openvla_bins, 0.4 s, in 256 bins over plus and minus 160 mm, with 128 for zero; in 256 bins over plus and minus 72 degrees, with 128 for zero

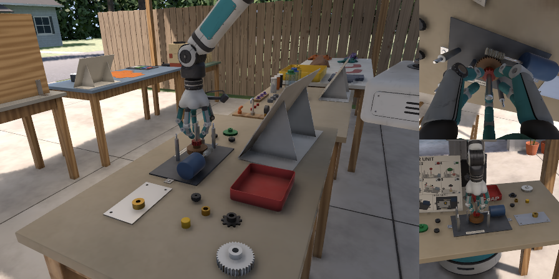R -46 -26 972, 3 93 37, -89 20 -41, 41, tips 0 -28 146, 27 -8 147, 17 23 147, -17 23 146, -27 -9 147. Camera 438, -3 -93 -37

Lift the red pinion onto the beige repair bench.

129 147 135 128 128 128 51 128 131 128 124 129 128 125 124 128 130 126 128 132 130 128
